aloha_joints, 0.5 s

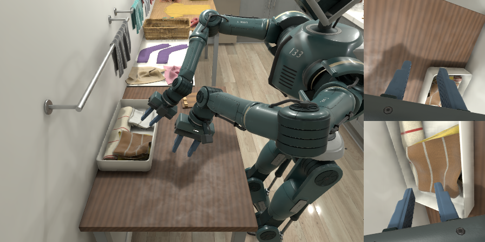R joints 98 10 -125 85 -129 53 10, 608 -36 155, 67 0 -74, -74 0 -67, 31. L joints 113 51 -121 120 -106 64 -17, 467 209 220, 38 0 -93, 93 -1 38, 41. Torso joints 455. Base. Camera 459 842 819, 1 -80 -61, -100 0 -2
[1.969, 0.883, -2.104, 2.095, -1.847, 1.123, -0.304, 0.37, 1.718, 0.182, -2.177, 1.491, -2.249, 0.930, 0.166, 0.28, 0.455, 0.000, 0.000, 0.000]

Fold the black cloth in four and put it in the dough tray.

[2.042, 0.733, -2.000, 1.949, -1.746, 1.174, -0.323, 0.41, 1.930, 0.360, -2.154, 1.708, -2.098, 0.967, 0.053, 0.32, 0.456, 0.000, 0.000, 0.000]
